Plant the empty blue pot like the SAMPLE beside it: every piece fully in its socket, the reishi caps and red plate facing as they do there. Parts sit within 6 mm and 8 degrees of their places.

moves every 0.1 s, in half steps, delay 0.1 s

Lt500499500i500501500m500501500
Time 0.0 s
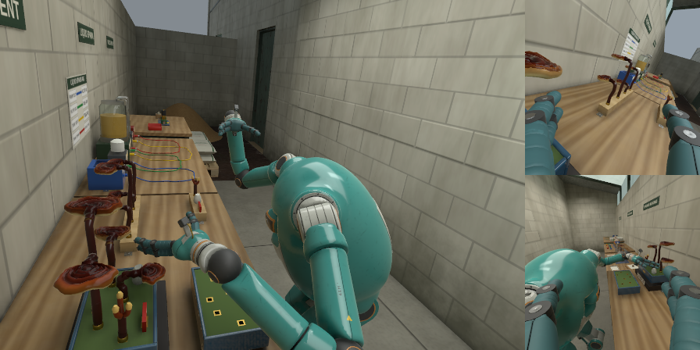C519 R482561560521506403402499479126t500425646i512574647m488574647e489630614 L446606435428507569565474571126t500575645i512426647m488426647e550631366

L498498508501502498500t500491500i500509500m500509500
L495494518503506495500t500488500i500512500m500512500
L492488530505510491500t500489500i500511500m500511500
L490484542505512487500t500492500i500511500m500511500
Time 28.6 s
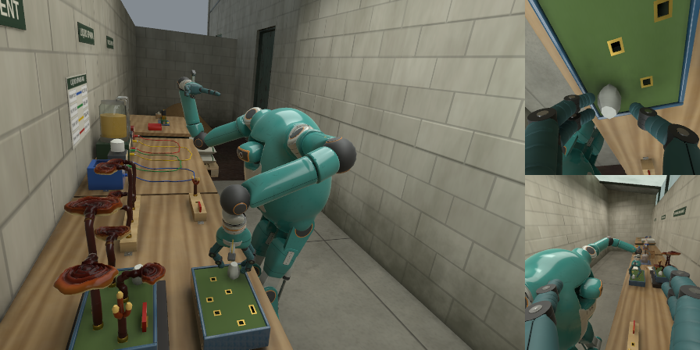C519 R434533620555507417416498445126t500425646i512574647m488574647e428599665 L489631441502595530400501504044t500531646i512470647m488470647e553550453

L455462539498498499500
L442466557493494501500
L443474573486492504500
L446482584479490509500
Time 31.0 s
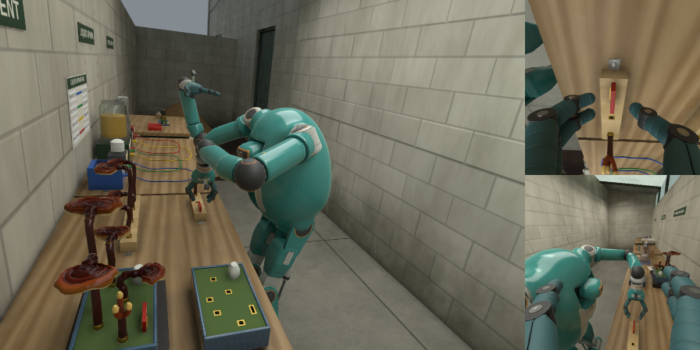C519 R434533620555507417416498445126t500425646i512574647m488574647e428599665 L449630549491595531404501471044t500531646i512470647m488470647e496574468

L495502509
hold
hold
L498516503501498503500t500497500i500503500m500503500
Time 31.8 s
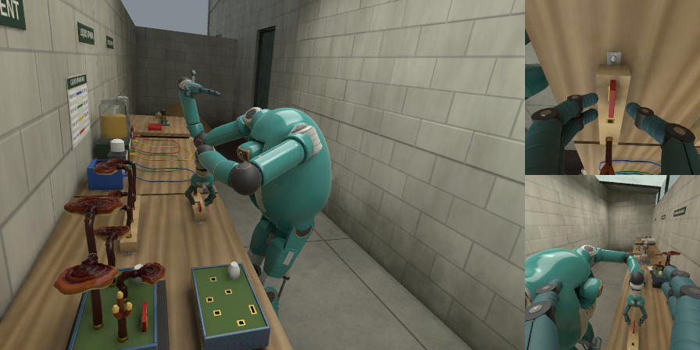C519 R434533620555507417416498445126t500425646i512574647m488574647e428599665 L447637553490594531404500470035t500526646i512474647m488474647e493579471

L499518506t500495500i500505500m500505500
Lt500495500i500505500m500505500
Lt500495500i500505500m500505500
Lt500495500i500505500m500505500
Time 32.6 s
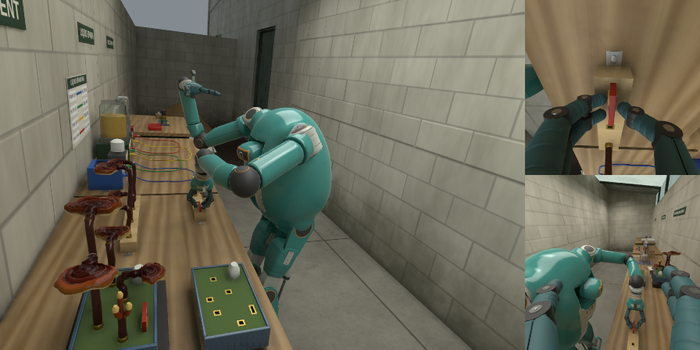C519 R434533620555507417416498445126t500425646i512574647m488574647e428599665 L447640554490594531405500470012t500514646i512485647m488485647e493581472

Lt500495500i500505500m500506500
Lt500495500i500505500m500506500
Lt500498499i500502499m500502499
Lt500493496i500505497m500505497
Lt500489494i500508496m500508496
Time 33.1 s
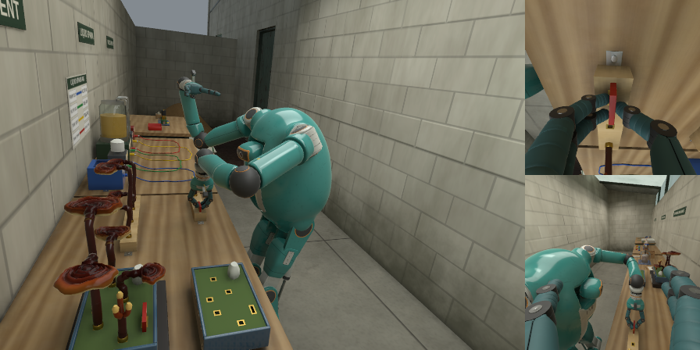C519 R434533620555507417416498445126t500425646i512574647m488574647e428599665 L447640554490594531405500470005t500511646i512489647m488489648e493581472

Lt500488494i500509496m500509496
hold
hold
L500488500
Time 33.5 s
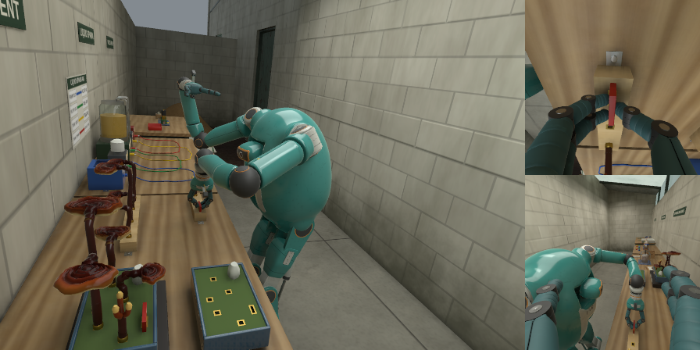C519 R434533620555507417416498445126t500425646i512574647m488574647e428599665 L447640554490594531405500470003t500510645i512489646m488490647e493581472

L500474500e495478497
L501464494
L505460487
L511464465
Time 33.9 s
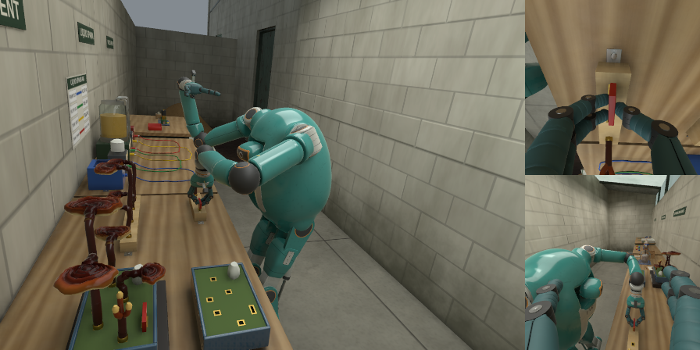C519 R434533620555507417416498445126t500425646i512574647m488574647e428599665 L447635554490594531405500470003t500510645i512489646m488490647e492578471

L515470442
L517478420
L516484406
L514486398
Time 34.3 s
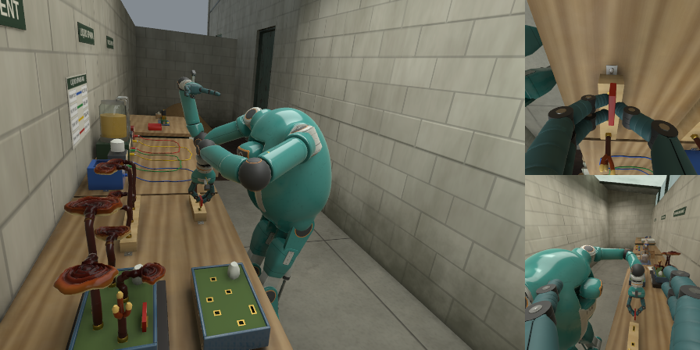C519 R434533620555507417416498445126t500425646i512574647m488574647e428599665 L450629542490594531405500470003t500510645i512489646m488490647e502572464

L512488397
L512492397
L512492397
L513492395
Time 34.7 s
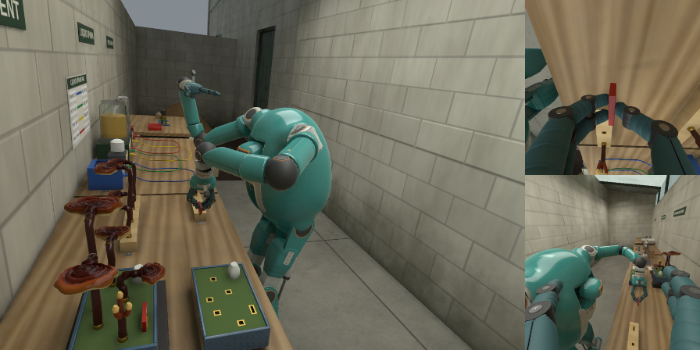C519 R434533620555507416416498445126t500425646i512574647m488574647e428599665 L453626519490594532405500470003t500510645i512489646m488490647e519566455

L513492395
L515494396e551470492
L517494397498502499500
L518494395
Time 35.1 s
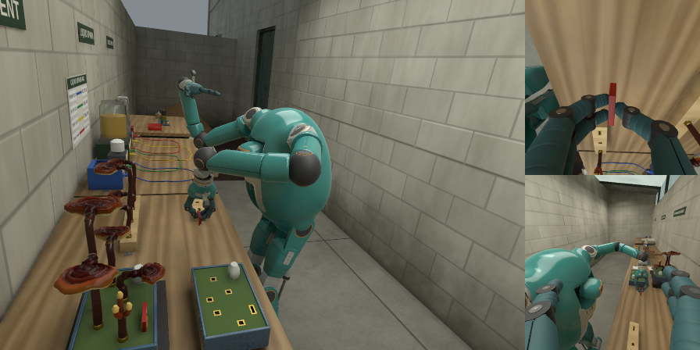C519 R434533620555507416416498445126t500425646i512574647m488574647e428599665 L456625496490594532405500470003t500510645i512489646m488490647e533560453

L521494397
L526494397
L529496397
L534498400
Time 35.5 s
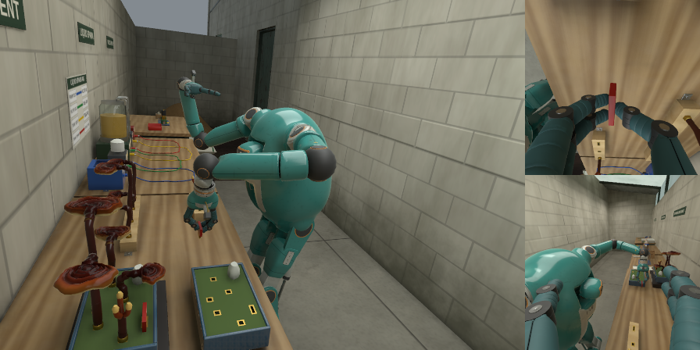C519 R434533620555507417416498445126t500425646i512574647m488574647e428599665 L461623473490594532404500471003t500510645i512489646m488490647e541556452

L537498402
L541498404
L546500406
L552500408499500497500
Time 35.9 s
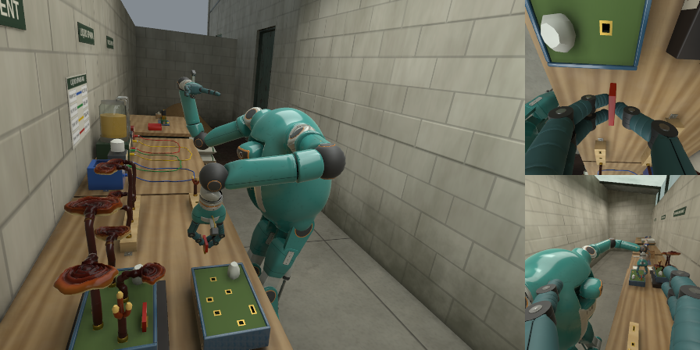C519 R434533620555507416416498445126t500425646i512574647m488574647e428599665 L470623451490594532404500471003t500510645i512489646m488490647e547554452

L556502410
L560504414
L567506418498502499500
L570508425
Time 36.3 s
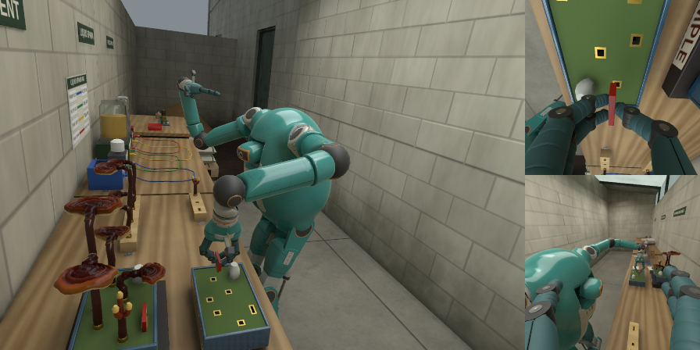C519 R434533620555507416416498445126t500425646i512574647m488574647e428599665 L482623431491594532404501471003t500510645i512489646m488490647e550554453

L570510434
L564512447
L555512460
L541512473
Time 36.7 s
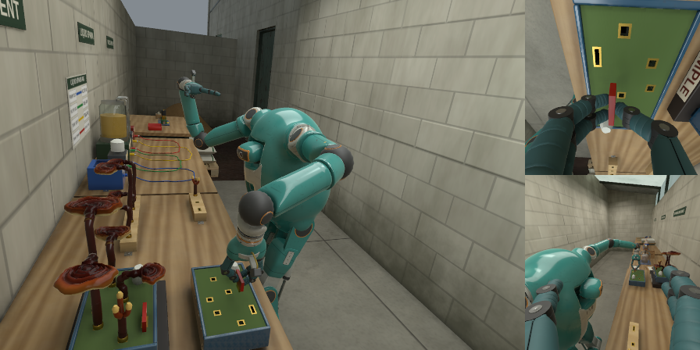C519 R434533620555507416416498445126t500425646i512574647m488574647e428599665 L497625417491594532404501472003t500510645i512489646m488490647e552555453

L525510484
L513506493
hold
hold
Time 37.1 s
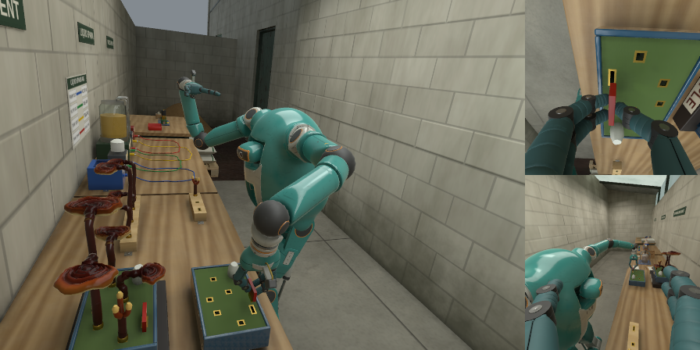C519 R434533620555507417416498445126t500425646i512574647m488574647e428599665 L504627413492594532404501472003t500510645i512489646m488490647e553556453

hold
L499502497
L501502494501500498500
L502504492
L502504492501500498500
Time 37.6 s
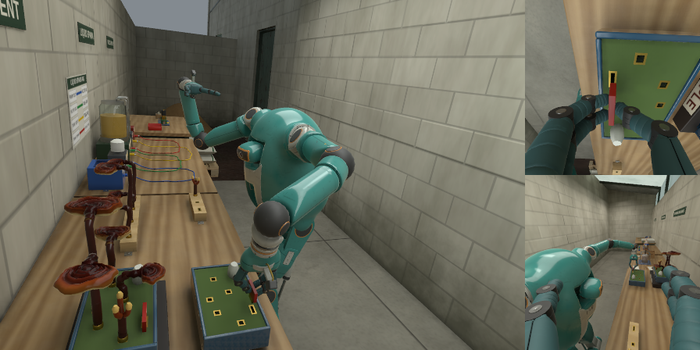C519 R434533620555507417416498445126t500425646i512574647m488574647e428599665 L504628412492594532404502472003t500510645i512489646m488490647e552556453

L505506491502500497500
L503508490
L501508494
L501506494
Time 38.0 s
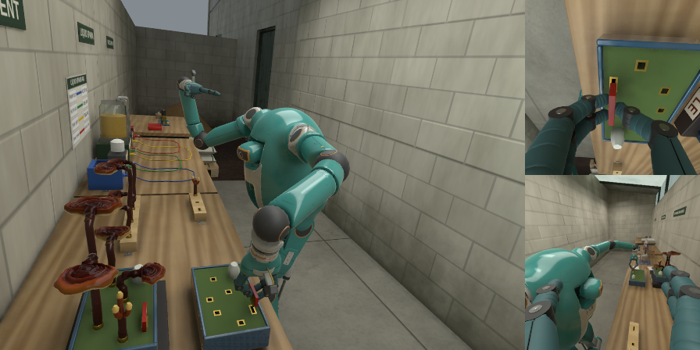C519 R434533620555507417416498445126t500425646i512574647m488574647e428599665 L505629410494594533404504472003t500510645i512489646m488490647e549559452

L502508497
L501510498t500490496m500510496
L500508500501500498500
L500506500
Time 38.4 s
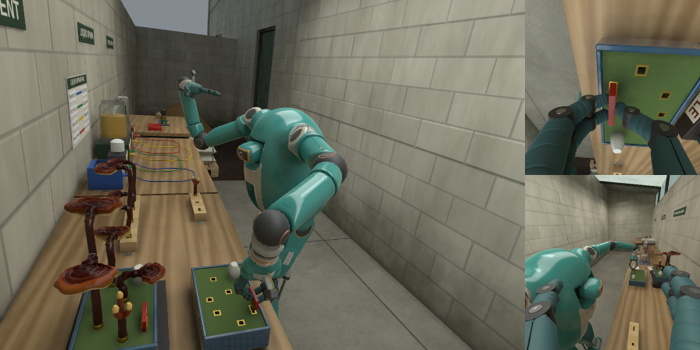C519 R434533620555507417416498445126t500425646i512574647m488574647e428599665 L505631410494594533404504472003t500510645i512489646m488490647e548560452

L498506499
L500506500
L500506500
L500506500
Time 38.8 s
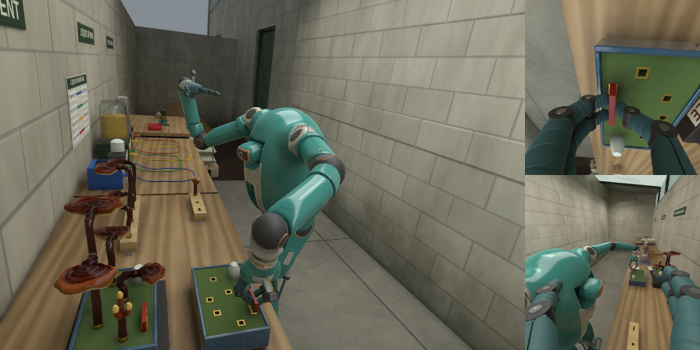C519 R434533620555507417416498445126t500425646i512574647m488574647e428599665 L505632410494594534404504472003t500510645i512490646m488490646e547561452

L500506500
L500508500
L500510500
L500512500
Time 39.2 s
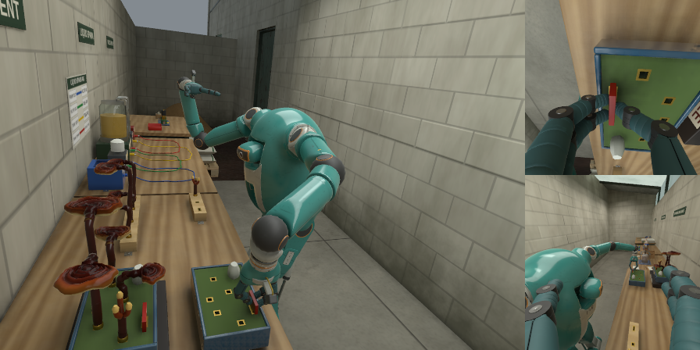C519 R434533620555507417416498445126t500425646i512574647m488574647e428599665 L505634409494594534404504472003t500510645i512490646m488490646e547562452

L500510500
L500510500
L500508500
L500508500
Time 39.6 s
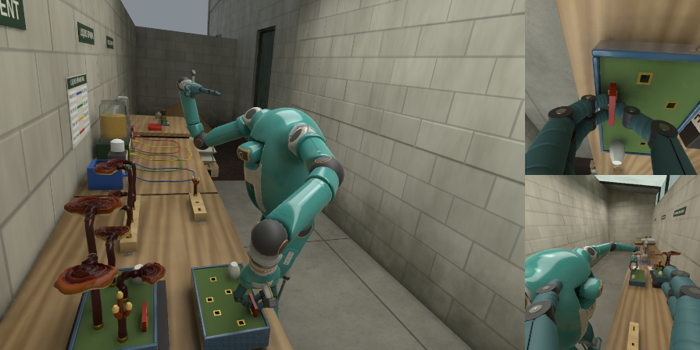C519 R434533620555507417416498445126t500425646i512574647m488574647e428599665 L505636409494594534404504472003t500510645i512490646m488490646e547563452

L500500500
hold
hold
hold
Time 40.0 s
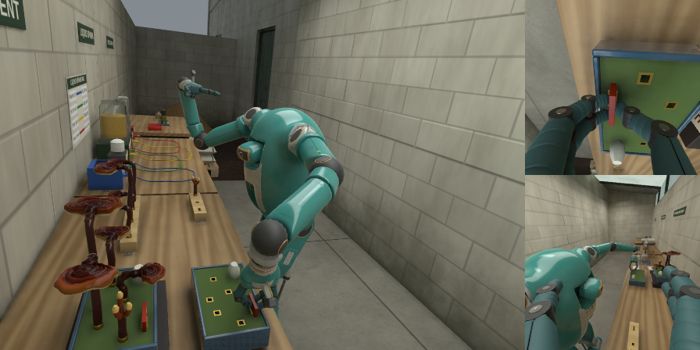C519 R434533620555507417416499445126t500425646i512574647m488574647e428599665 L505636409494594534404504472003t500510645i512490646m488490646e547563452

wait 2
Lt500495498i500504499m500505498
L500502500t500501500i500501500m500501500
Lt500502500i500499500m500498500
Lt500503500i500497500m500497500
Lt500503500i500496500m500496500
Lt500508500i500492500m500492500
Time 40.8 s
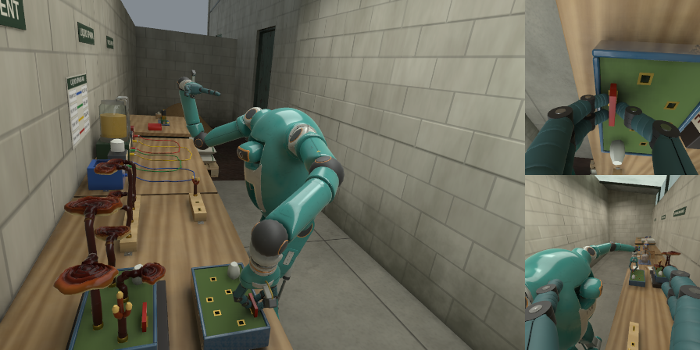C519 R434533620555507417416498445126t500425646i512574647m488574647e428599665 L505636409494594534404504472007t500513646i512488646m488488647e547563452

Lt500514500i500486500m500486500
Lt500513500
L500500500i500488501
Li500490501
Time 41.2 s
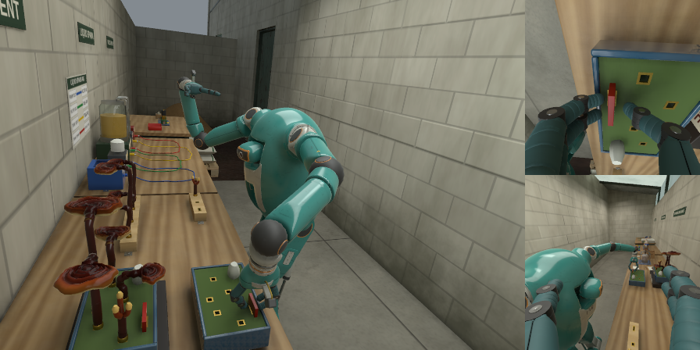C519 R434533620555507417416498445126t500425646i512574647m488574647e428599665 L505636409494594534404504472030t500525646i512479646m488477647e547563452

Li500492501
Li500496500
Li500501500
Li500503500
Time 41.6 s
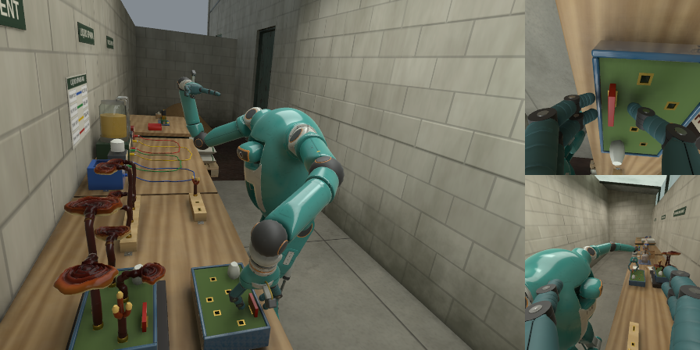C519 R434533620555507417416498445126t500425646i512574647m488574647e428599665 L505636409494594534404504472040t500528646i512469647m488473647e547563452

Li500503500
L500496500i500502500
L499490497
L500482496
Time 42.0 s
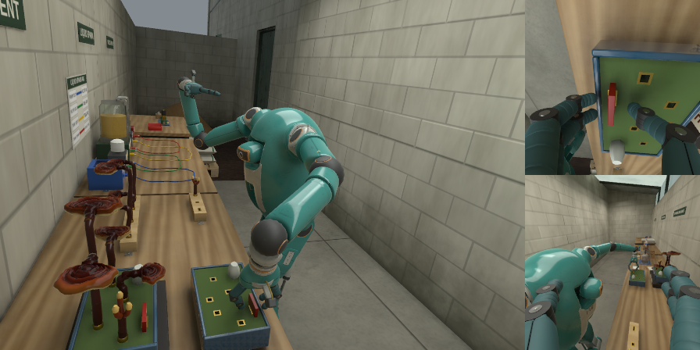C519 R434533620555507417416498445126t500425646i512574647m488574647e428599665 L505635409494594534404504472039t500528646i512472647m488473647e547563452

L495474502
L482468511500498500500
L468468528498494499500
L453470547498488496500
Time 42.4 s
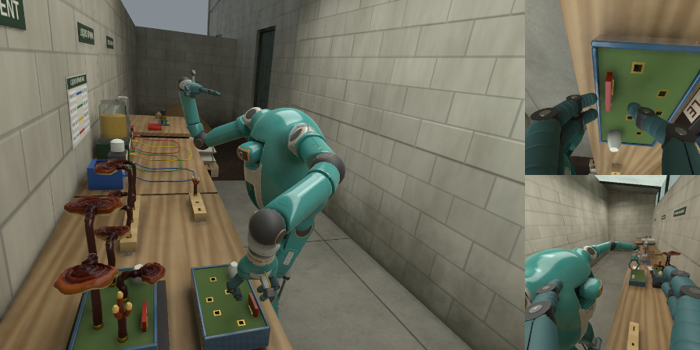C519 R434533620555507417416498445126t500425646i512574647m488574647e428599665 L503629411494594533405504471038t500528646i512472647m488473647e547561452

L442472562496482495500
L435476571491476495500
L432480576486472497500
L432482579483472497500
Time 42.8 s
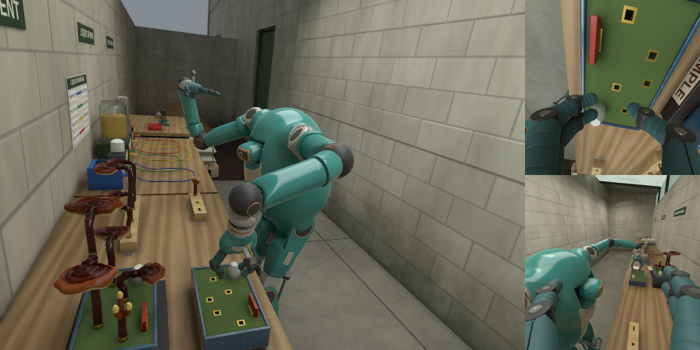C519 R434533620555507417416498445126t500425646i512574647m488574647e428599665 L489624424493596527410506456038t500528646i512472647m488473647e552553453

L432484579481472501500
L432486579479470504500
L434490580480470507500
L435492578482470508500
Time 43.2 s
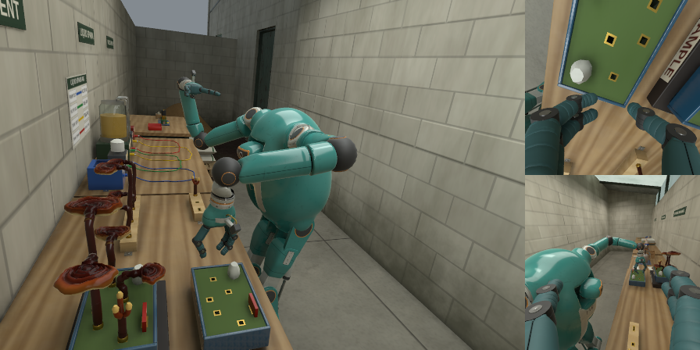C519 R434533620555507417416498445126t500425646i512574647m488574647e428599665 L474620441488599509422496438038t500528646i512473647m488473647e553549454

L433492577483470509500
L432492579484470512500
L434494580488470514500e442520497
L434496580491470516500
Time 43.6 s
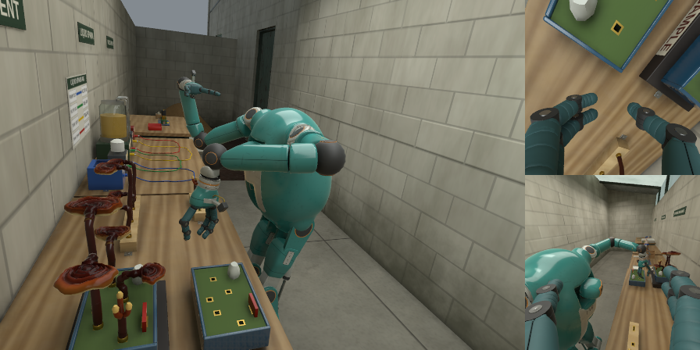C519 R434533620555507417416498445126t500425646i512574647m488574647e428599665 L459618458481598492438482424038t500528646i512473647m488473647e546552452

L432498579497470514500
L432498579501472514500
L432500579507474513500
L433500577512474511500
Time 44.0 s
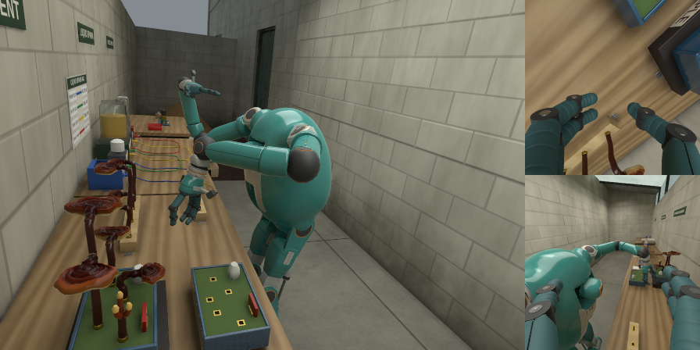C519 R434533620555507417416498445126t500425646i512574647m488574647e428599665 L444618475473595485458474413038t500528646i512473647m488473647e530559453

L433500577514472508500
L432502579515474506500e416522531
L431504578515474506500
L432502576514474508500
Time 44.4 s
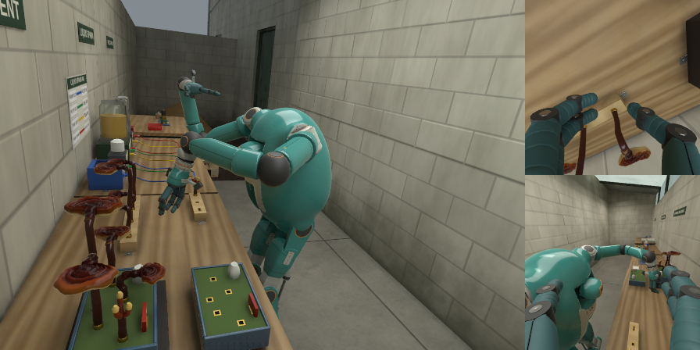C519 R434532620555507417416498445126t500425646i512574647m488574647e428599665 L428618492470595489478482404038t500528646i512473647m488473647e512565458

L433506577513474505500
L432506579511474504500
L432508579510474503500
L432508579508474502500
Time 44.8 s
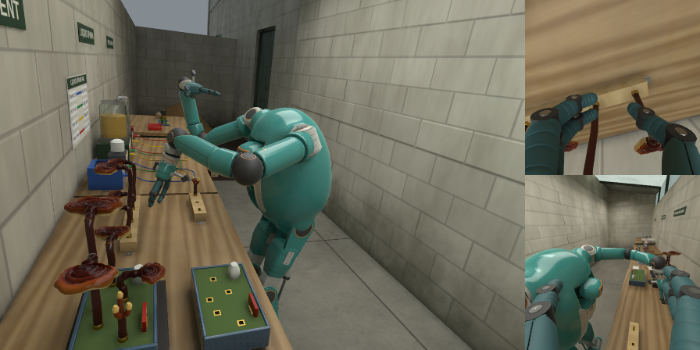C519 R434533620555507417416498445126t500425646i512574647m488574647e428599665 L413619510469595491498490400038t500528646i512473647m488473647e494570469

L432512579508474502500
L434514580508474502500
L435516578508474502500
L437520575506476501500
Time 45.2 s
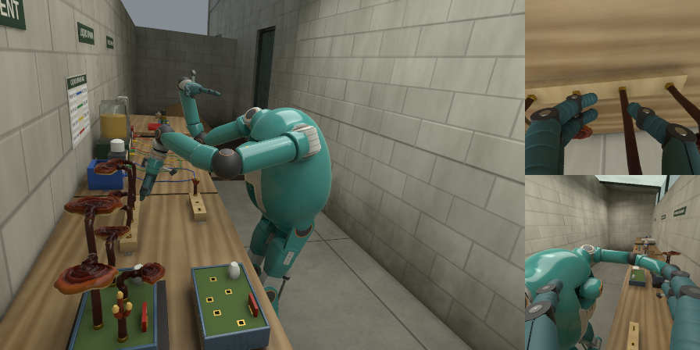C519 R434533620555507417416498445126t500425646i512574647m488574647e428599665 L399622527471595491519496402038t500528646i512473647m488473647e478573485

L442522566505482503500
L453524554503488502500
L466524536
L477522521
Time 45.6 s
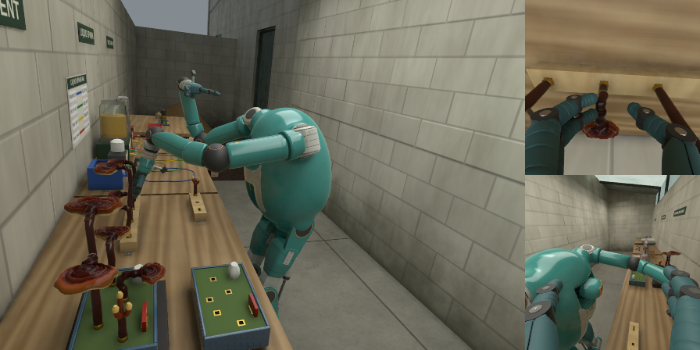C519 R434533620555507417416498445126t500425646i512574647m488574647e428599665 L387627541472595490531499405038t500528646i512473647m488473647e467574504

L488516509501500503500
hold
hold
hold
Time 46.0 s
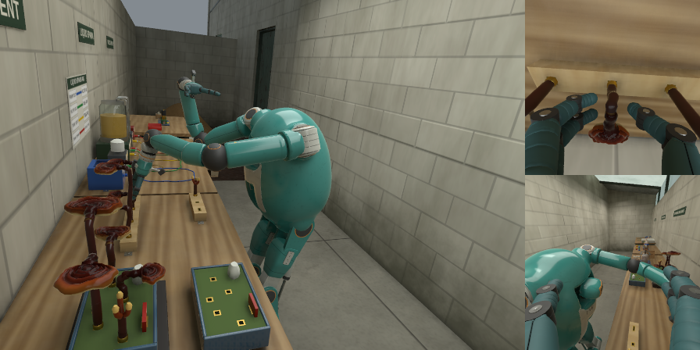C519 R434533620555507417416498445126t500425646i512574647m488574647e428599665 L385630543471595490531500405038t500528646i512473647m488473647e466575509

L499518497t500495500i500505500m500505500
L500534496500502500500
L498540496t500495500i500505500m500505500
L495534497500502500500t500495500i500505500m500505500
